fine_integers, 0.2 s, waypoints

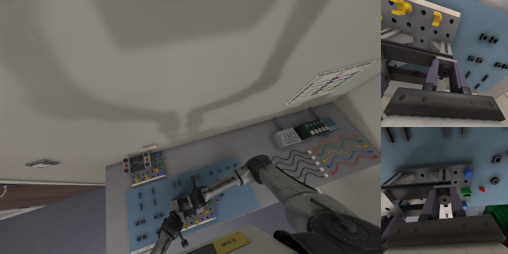R 162 -37 140, 0 0 -100, 8 -100 0, 24. L 94 103 141, 0 0 -100, -6 100 0, 25. Base. Camera 218 -18 1012, 41 -13 -90, -30 -95 0
16182,-3709,14004,31360,1251,-42,2383,9398,10347,14060,896,-31381,-57,2488,0,0,0

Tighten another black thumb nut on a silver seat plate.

16164,-3700,14014,30709,-6368,75,11,9370,10260,14060,-6585,-30676,64,0,0,1,-2
